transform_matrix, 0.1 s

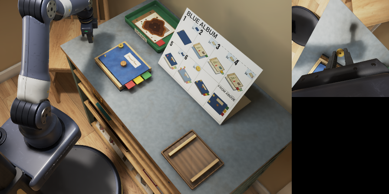R 548 132 79, 1 1 -100, 83 56 1, 24. Base. Camera -197 -645 1196, 45 29 -84, 52 -85 -1
matrix: -0.560 0.828 0.012 0.548 0.828 0.560 0.006 0.132 -0.002 0.014 -1.000 0.079; gripper: 0.024
base: 0.000 0.000 0.000

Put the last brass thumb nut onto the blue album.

matrix: -0.767 0.642 0.003 0.534 0.642 0.767 0.003 0.103 0.000 0.004 -1.000 0.084; gripper: 0.012
